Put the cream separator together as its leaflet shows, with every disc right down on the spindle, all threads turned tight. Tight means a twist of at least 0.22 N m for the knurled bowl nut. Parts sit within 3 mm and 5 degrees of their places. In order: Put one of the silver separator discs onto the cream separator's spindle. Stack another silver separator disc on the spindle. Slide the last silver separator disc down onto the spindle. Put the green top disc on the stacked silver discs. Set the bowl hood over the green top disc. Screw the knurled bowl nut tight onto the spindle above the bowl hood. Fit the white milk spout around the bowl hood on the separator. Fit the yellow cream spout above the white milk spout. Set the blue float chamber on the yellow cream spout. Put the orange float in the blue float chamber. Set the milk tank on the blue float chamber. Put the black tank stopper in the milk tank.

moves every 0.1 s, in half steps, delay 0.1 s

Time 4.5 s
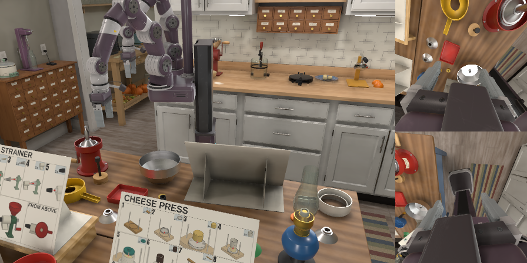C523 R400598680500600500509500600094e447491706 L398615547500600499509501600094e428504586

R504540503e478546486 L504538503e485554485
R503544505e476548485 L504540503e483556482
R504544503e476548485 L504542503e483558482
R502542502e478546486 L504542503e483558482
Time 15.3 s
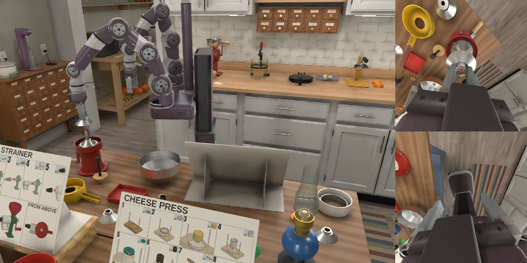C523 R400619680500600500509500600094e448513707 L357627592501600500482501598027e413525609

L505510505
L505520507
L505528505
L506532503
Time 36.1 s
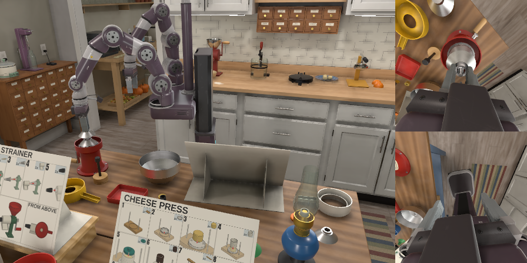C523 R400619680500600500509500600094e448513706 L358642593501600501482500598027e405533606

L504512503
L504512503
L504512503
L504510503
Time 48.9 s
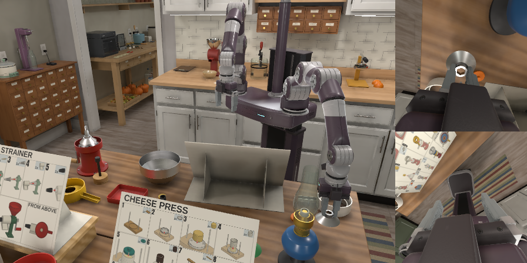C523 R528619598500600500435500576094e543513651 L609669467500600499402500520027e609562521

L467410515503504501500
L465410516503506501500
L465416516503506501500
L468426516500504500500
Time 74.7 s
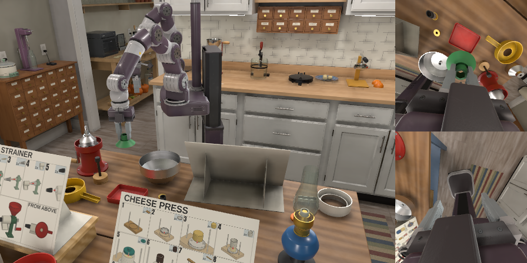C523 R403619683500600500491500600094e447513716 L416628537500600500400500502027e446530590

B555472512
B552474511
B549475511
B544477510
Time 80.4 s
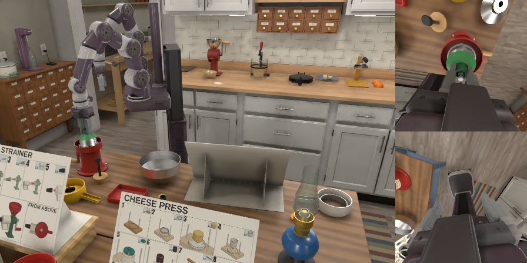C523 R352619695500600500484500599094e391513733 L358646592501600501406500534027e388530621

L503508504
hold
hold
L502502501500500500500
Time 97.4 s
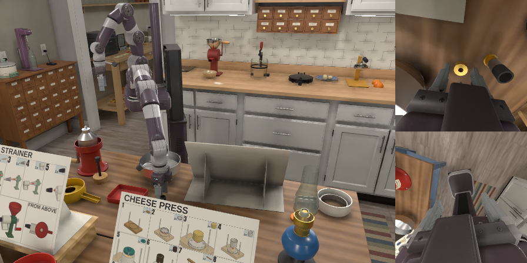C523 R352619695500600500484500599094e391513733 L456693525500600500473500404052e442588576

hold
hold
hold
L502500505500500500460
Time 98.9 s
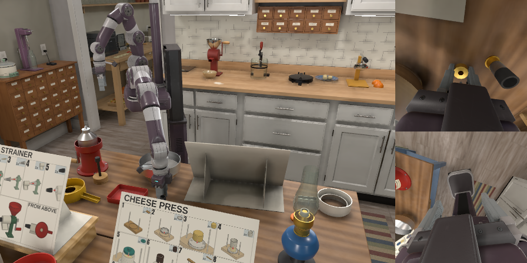C523 R352619695500600500484500599094e391513733 L455695525500600500473500404032e442590576

L497444505
L492436507
L469432514500498500500
L445436522502496501500
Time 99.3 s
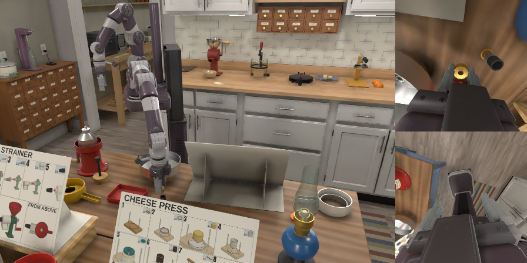C523 R352619695500600500484500599094e391513733 L452681526500600499474499404032e440575578

L428438530502494501500
L419442534502492501500
L416446537502492501500
L415448539501492503500
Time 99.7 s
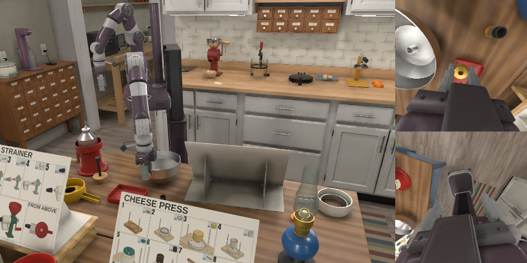C523 R352619695500600500484500599094e391513733 L438670531501600499478499402032e432563581

L416450541501492503500
L416450546502492501500
L417450549502492501500
L418452549501490503500
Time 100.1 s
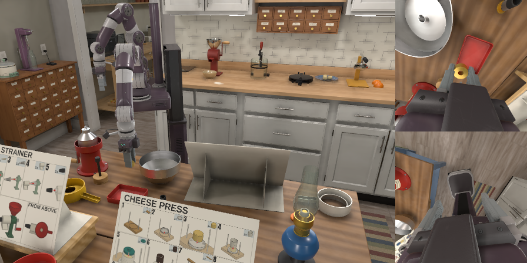C523 R352619695500600500484500599094e391513733 L417658541501600499485499401032e418547590

L419452552501490503500
L420452555502490501500
L421452557502490501500
L424454561502490501500
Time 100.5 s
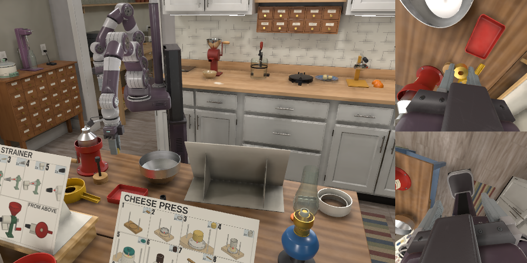C523 R352619695500600500484500599094e391513733 L402649551500600499491499400032e411539597

L427454564502490501500
L427454564501488503500
L428454567501488503500
L431454569502488501500
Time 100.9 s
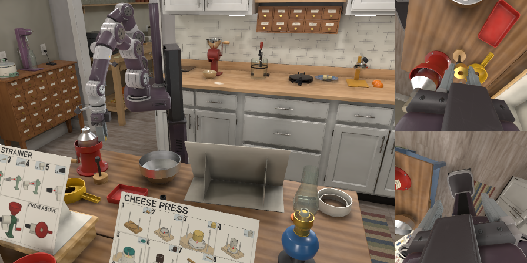C523 R352619695500600500484500599094e391513733 L386640564500600499500499400032e404530609

L432456572502488501500
L431460573502488501500
L429464577502486501500
L432472576501486503500
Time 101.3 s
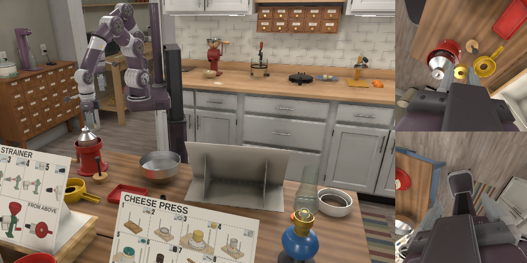C523 R352619695500600500484500599094e391513733 L371631579501600499509499400032e400524622

L441490567503488504500
L452508554504490502500
L468522534502492501500
L486528515
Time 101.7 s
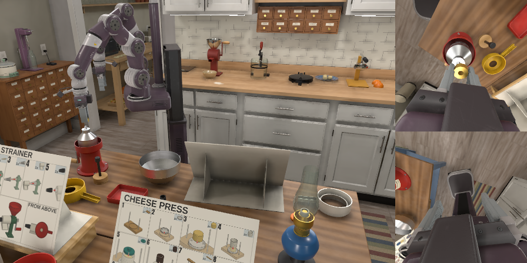C523 R352619695500600500484500599094e391513733 L359630591500600500517500402032e397523629

L498520508
hold
hold
hold
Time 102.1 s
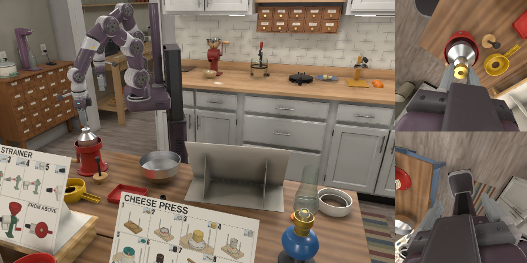C523 R352619695500600500484500599094e391513733 L358633592500600500518500402032e394524628

hold
L501504503
L503508504
L503510504
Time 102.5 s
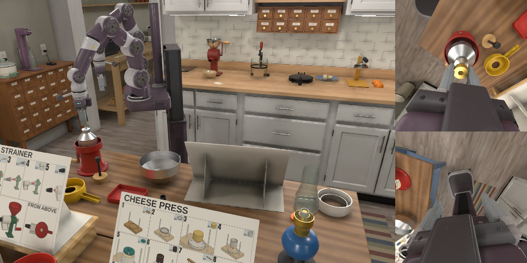C523 R352619695500600500484500599094e391513733 L358634592500600500518500402032e394524627

L503510504
L503510504
L503510504
L503510504
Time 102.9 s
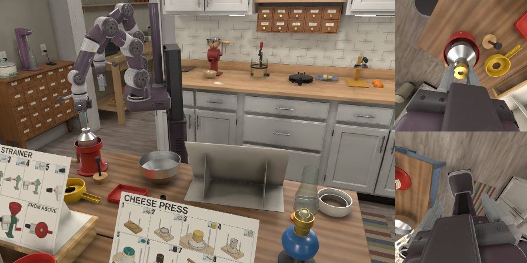C523 R352619695500600500484500599094e391513733 L358636592500600500518500402032e393525626

L503512504
L503512504
L503510504
hold
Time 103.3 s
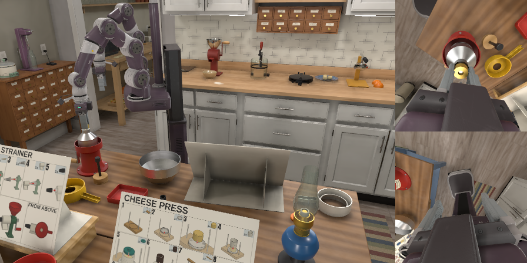C523 R352619695500600500484500599094e391513733 L358638592499600500518500402032e392526625

L503500504
hold
hold
hold
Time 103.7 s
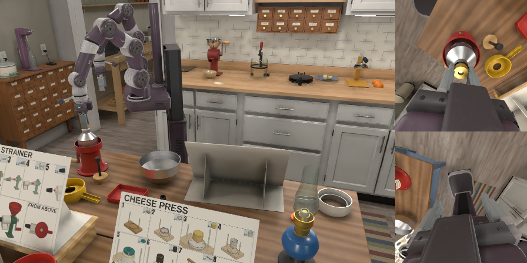C523 R352619695500600500484500599094e391513733 L358638592500600500518500402032e392526625

hold
hold
L502502505499516502500
L502502505499536502500
L502502505500564500500
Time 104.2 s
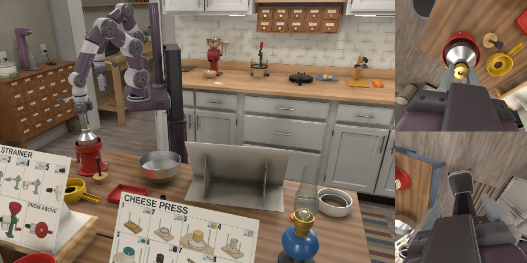C523 R352619695500600500484500599094e391513733 L358638592499600500510500400032e392526625

L502502505500590500500
L502502505500602500500
L502502505500604500500
L502502505499606502500
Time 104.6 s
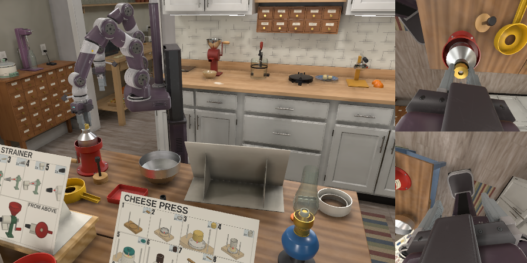C523 R352619695500600500484500599094e391513733 L358638592499600500447500415032e392526625

L502502505499606502500
L502502505499604502500
L502502505499604502500
L502500505499606502500
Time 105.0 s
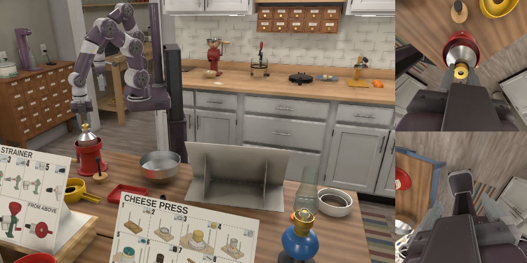C523 R352619695500600500484500599094e391513733 L358639592499600500403499477032e392526625

L502500505499604502500
L504500506499606502500
L504500506499604502500
L504500506499604502500
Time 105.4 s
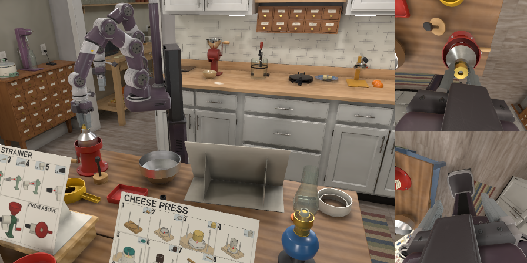C523 R352619695500600500484500599094e391513733 L358639592499600500415500553032e392526625

L504500506500606500500
L504500506500606500500
L505500504500604500500
L505500504500604500500
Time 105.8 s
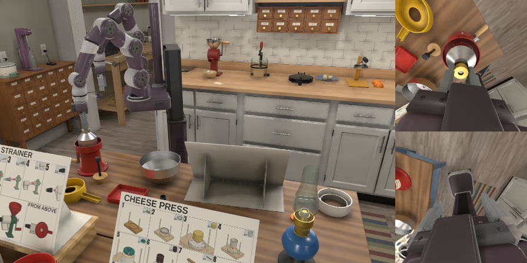C523 R352619695500600500484500599094e391513733 L358639592499600500477500597032e392526625

L505500504500604500500
L505500504500606500500
L505500504500606500500
L505500504500604500500
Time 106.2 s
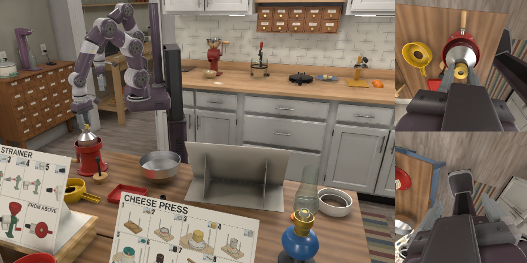C523 R352619695500600500484500599094e391513733 L358639592499600500552501585032e392526625

L505500504500604500500
L503500504500604500500
L503500504500606500500
L503500504499604502500
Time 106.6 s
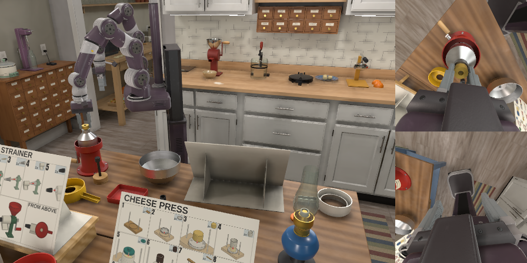C523 R352619695500600500484500599094e391513733 L358639592499600500597501524032e392526625

L503500504499600502500
L503500504500576500500
L503500504500548500500
L503500504499524502500
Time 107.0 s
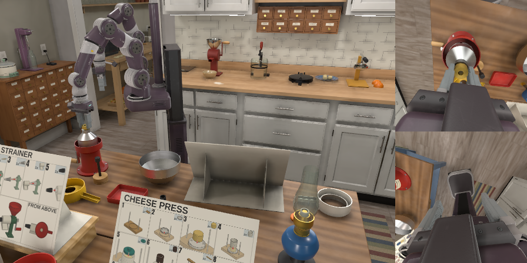C523 R352619695500600500484500599094e391513733 L358639592500600500591500458032e392526625

hold
hold
L503500504500500500510
hold
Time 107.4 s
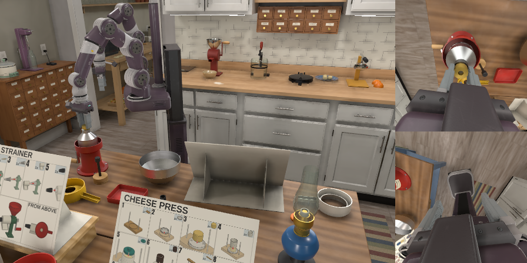C523 R352619695500600500484500599094e391513733 L358639592500600500589500455042e392526625

hold
hold
L501500503499492502500
L501500503500456500500
L503500504500416500500
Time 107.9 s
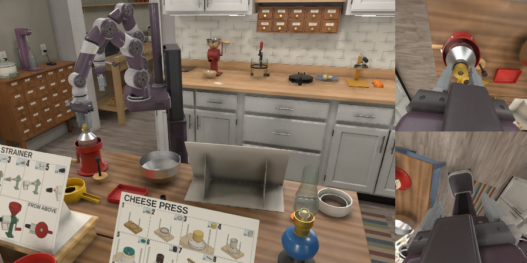C523 R352619695500600500484500599094e391513733 L358639592499600500592501461042e392526625

L503500504500396500500
L503500504500392500500
L503500504500394500500
L503500504500394500500
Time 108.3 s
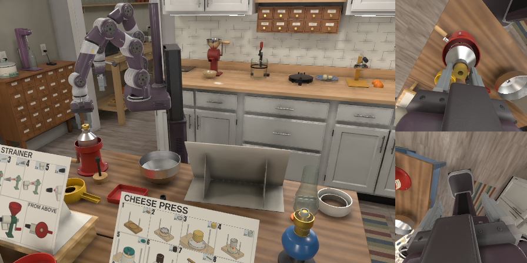C523 R352619695500600500484500599094e391513733 L358639592499600500597501526042e392526625

L501500503500392500500
L501500503500392500500
L503500504500392500500
L503498504501394498500
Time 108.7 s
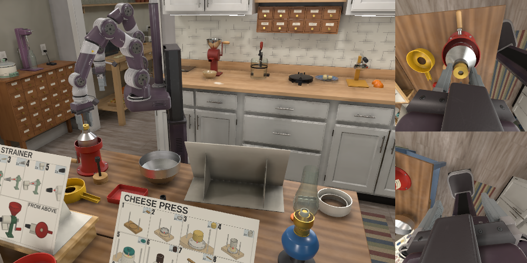C523 R352619695500600500484500599094e391513733 L358639592499600500548501588042e392526625

L503498504501394498500
L503500504500394500500
L503500504500394500500
L501500503500394500500
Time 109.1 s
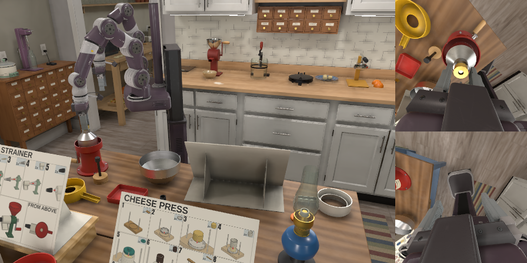C523 R352619695500600500484500599094e391513733 L358639592499600500460500592042e392526625

L501500503500392500500
L502500505500394500500
L502500505500392500500
L503500504500394500500
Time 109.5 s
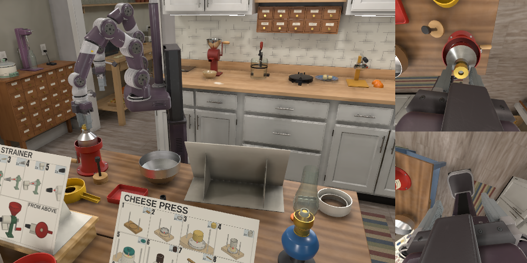C523 R352619695500600500484500599094e391513733 L358639592500600500410500544042e392526625

L503500504500394500500
L503500504500394500500
L501500503500394500500
L501500503500394500500
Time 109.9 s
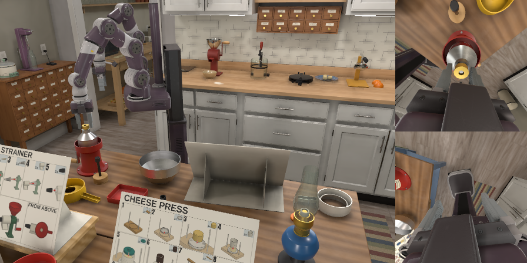C523 R352619695500600500484500599094e391513733 L358639592500600500406500466042e392526625

L503498504500392500500
L503498504500392500500
L503500504500394500500
L503500504498402499500
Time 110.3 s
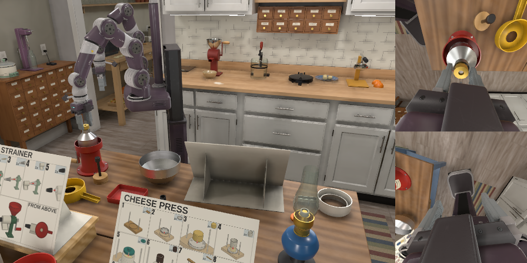C523 R352619695500600500484500599094e391513733 L358639592499600501469500405042e392526625

L503500504498438499500
hold
hold
L501500503500500500460
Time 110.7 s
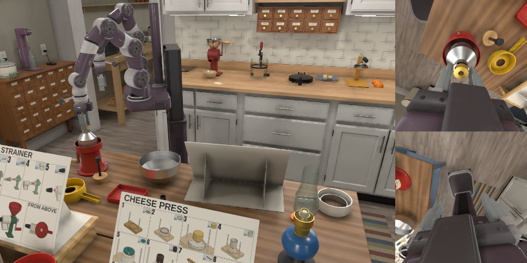C523 R352619695500600500484500599094e391513733 L358639592499600500506500400042e392526625

L501500503500500500460
L503500504500500500467
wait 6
L505502504
hold
hold
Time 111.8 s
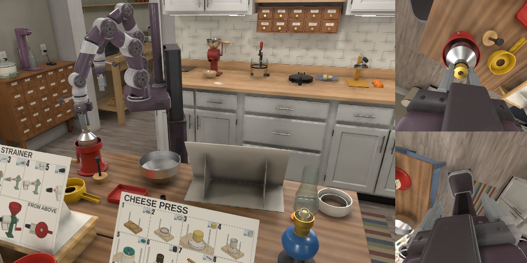C523 R352619695500600500484500599094e391513733 L358639592499600500506500400032e392526625

L505502504500516500500
L505502504500536500500
L505502504499568502500
L505502504499596502500
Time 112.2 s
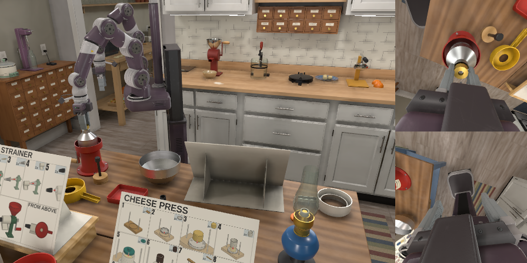C523 R352619695500600500484500599094e391513733 L358639592499600500479500402032e392526625

L505502504500608500500
L505502504500610500500
L505502504500612500500
L505502504500612500500
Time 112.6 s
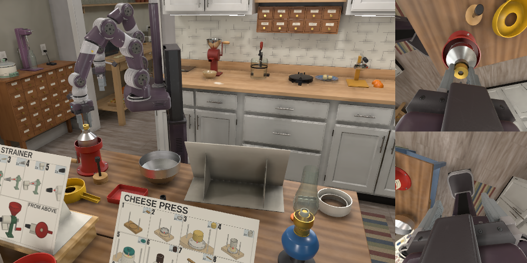C523 R352619695500600500484500599094e391513733 L358639592499600500415499448032e392526625

L505502504499612502500
L505502504499610502500
L505502504499612502500
L505502504499612502500
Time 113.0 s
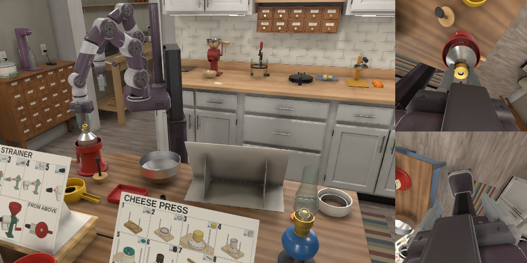C523 R352619695500600500484500599094e391513733 L358639592499600500404499528032e392526625

L506502505499610502500
L506502505499612502500
L506502505500610500500
L506500505500610500500
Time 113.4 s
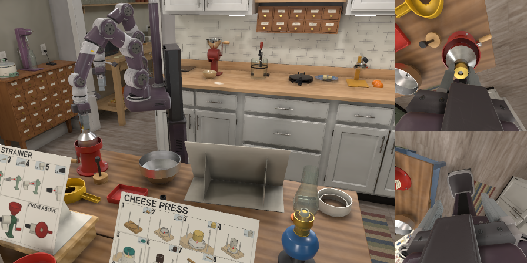C523 R352619695500600500484500599094e391513733 L358639592499600500456500590032e392526625

L506500505500610500500
L506500505500610500500
L506500505500612500500
L506500505500610500500
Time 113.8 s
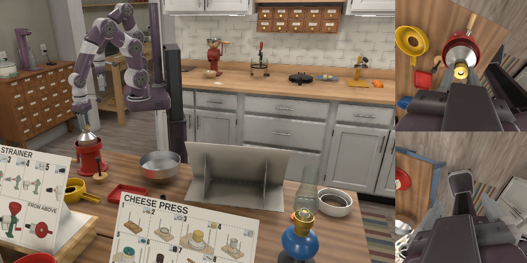C523 R352619695500600500484500599094e391513733 L358639592499600500526500597032e392526625

L506500505500610500500
L505500504499612502500
L505500503499612502500
L505500503499610502500
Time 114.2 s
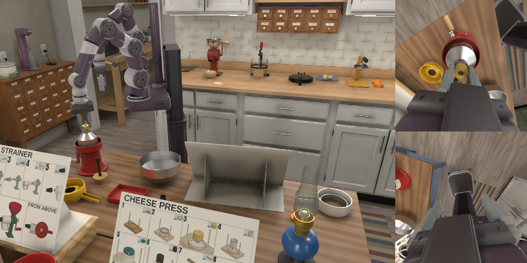C523 R352619695500600500484500599094e391513733 L358639592499600500589501546032e392526625

L505500503499610502500
L505500503499606502500
L505500504499582502500
L505500504499552502500
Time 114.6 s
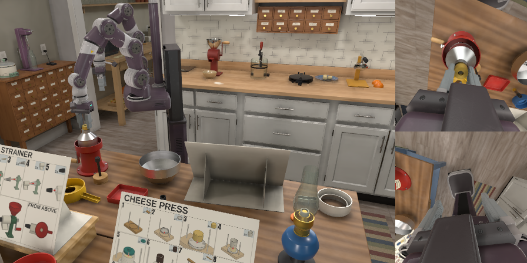C523 R352619695500600500484500599094e391513733 L358639592500600500596500471032e392527625

L505500504499524502500
hold
hold
L503500504500500500500
hold
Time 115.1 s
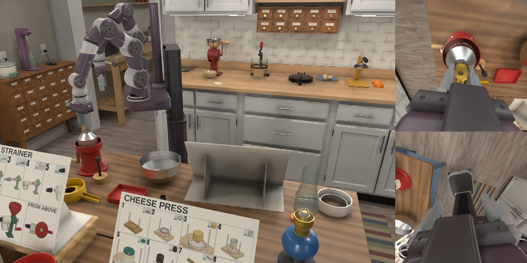C523 R352619695500600500484500599094e391513733 L358639592500600500590500456032e392527625

hold
hold
L503500504500500500510
hold
hold
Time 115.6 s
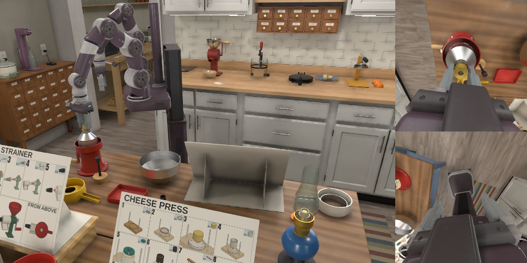C523 R352619695500600500484500599094e391513733 L358639592500600500590500456042e392527625

L503500504
L503500504500498500500
L503500504499466502500
L503500504499422502500
L503500504500400500500
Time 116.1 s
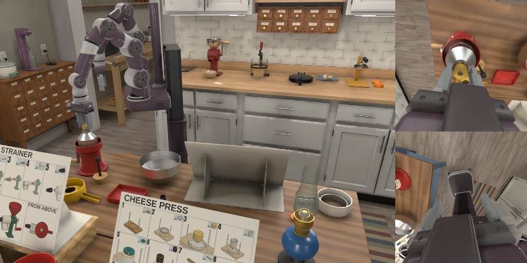C523 R352619695500600500484500599094e391513733 L358640592499600500596501473042e392526625

L503500504501394498500
L501500503500392500500
L501500503500392500500
L503500504500394500500
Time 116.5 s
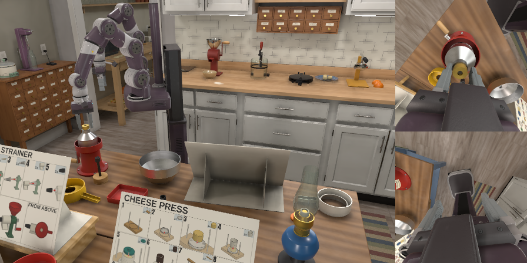C523 R352619695500600500484500599094e391513733 L358640592499600500591501542042e392527625

L503498504500392500500
L503498504500392500500
L503500504500394500500
L503500504501394498500
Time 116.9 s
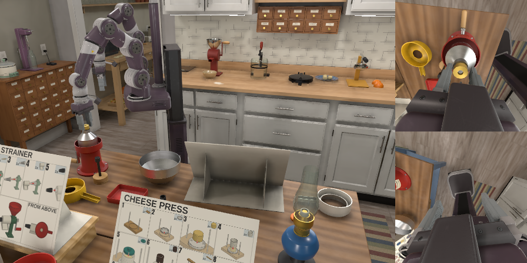C523 R352619695500600500484500599094e391513733 L358639592499600500533501595042e392526625

L503500504503394499500
L501500503500394500500
L503500504500394500500
L503500504500394500500
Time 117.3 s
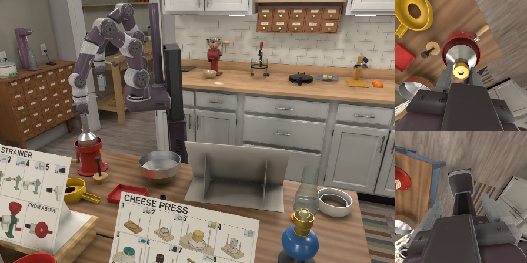C523 R352619695500600500484500599094e391513733 L358639592499600500446500584042e392526625

L503500504500392500500
L503500504500392500500
L503500504500394500500
L501500503500394500500
